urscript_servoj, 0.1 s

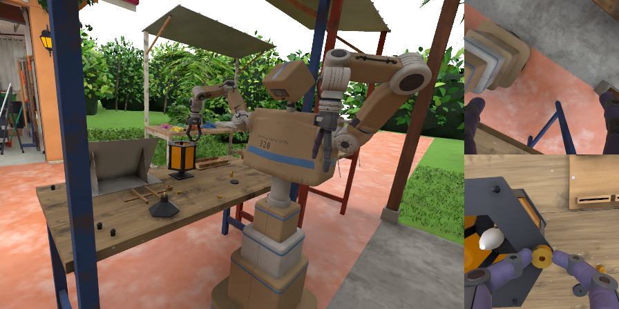R joints 36 137 -54 107 -69 33 -94, 93 -629 239, 0 0 -100, -99 12 0, 19, tips 0 -17 145, 0 18 146. L joints 156 34 -121 111 -84 51 9, 315 284 359, 0 0 -100, 82 57 0, 126, tips 0 75 146, 0 -74 147. Torso joints 494. Base. Camera 978 525 515, -72 -65 -24, -69 72 9
servoj([0.6262, 2.3911, -0.9435, 1.8749, -1.2062, 0.5677, -1.6397]) # right
rq_move(217) # right
set_thumb([0.000, -0.017, 0.145]) # right
set_index([0.000, 0.018, 0.146]) # right
servoj([2.7225, 0.5980, -2.1155, 1.9330, -1.4639, 0.8836, 0.1624]) # left
rq_move(0) # left
set_thumb([0.000, 0.075, 0.146]) # left
set_index([0.000, -0.074, 0.147]) # left
set_torso([0.494])
set_base([0.000, 0.000, 0.0000])

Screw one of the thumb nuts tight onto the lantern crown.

servoj([0.6447, 2.3782, -0.9321, 1.8655, -1.2425, 0.5593, -1.1378]) # right
rq_move(247) # right
set_thumb([0.000, -0.006, 0.140]) # right
set_index([0.000, 0.001, 0.139]) # right
servoj([2.7257, 0.5950, -2.1165, 1.9281, -1.4672, 0.8872, 0.1572]) # left
set_torso([0.492])
set_base([0.000, 0.000, -0.0002])
